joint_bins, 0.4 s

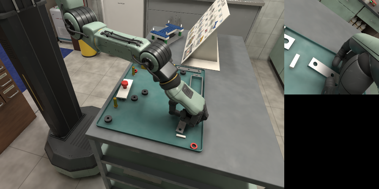R joints 20 25 70 9 -60 -16, 718 -180 891, -1 0 -100, 99 -11 -1, 16, tips 22 32 129, 23 81 130, 8 52 89, -13 48 80. Torso joints 768. Camera 703 -604 1370, -24 70 -68, 94 34 1

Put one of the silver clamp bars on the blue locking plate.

128 128 122 128 134 127 35 128 128 128 128 128 128 128 128 128 128 128 128 128
